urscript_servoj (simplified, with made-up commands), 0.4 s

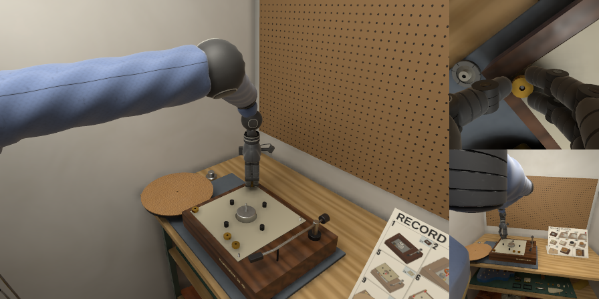R joints 93 25 -124 64 -62 17 -83, 954 -279 115, 0 0 -100, -81 -58 0, 15, tips 0 -25 176, 15 10 179, -15 15 178. Torso joints 897. Base. Camera 121 -862 796, 67 58 -47, 63 -77 -5
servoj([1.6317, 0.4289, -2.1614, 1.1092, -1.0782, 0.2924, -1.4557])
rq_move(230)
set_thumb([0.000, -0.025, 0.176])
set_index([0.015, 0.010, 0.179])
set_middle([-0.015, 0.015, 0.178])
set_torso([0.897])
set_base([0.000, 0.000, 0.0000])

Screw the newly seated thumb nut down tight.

rq_move(255)
set_thumb([0.000, -0.006, 0.170])
set_index([0.015, -0.002, 0.173])
set_middle([-0.015, -0.001, 0.173])
set_base([0.000, 0.000, -0.0001])
